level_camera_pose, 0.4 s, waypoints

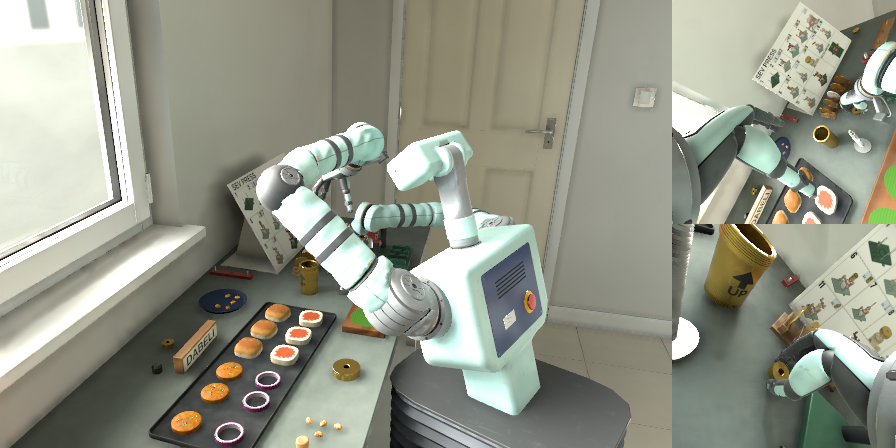R 5 719 1481, 0 100 0, -97 0 26, 21, tips 12 22 104, 18 55 105, 3 55 105. L 0 445 1288, 0 100 0, 76 0 -65, 81, tips 13 10 103, 18 -89 104, 3 -90 105. Base. Camera 1531, 0 36 93, 100 -1 0
R501680620500600500403500526021t500500500i500500500m500500500 L500611572500600500576500435081t500500500i500500500m500500500 B500500500

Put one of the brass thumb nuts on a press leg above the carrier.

R501677620500600500403500526006t501513497i499491497m500496499
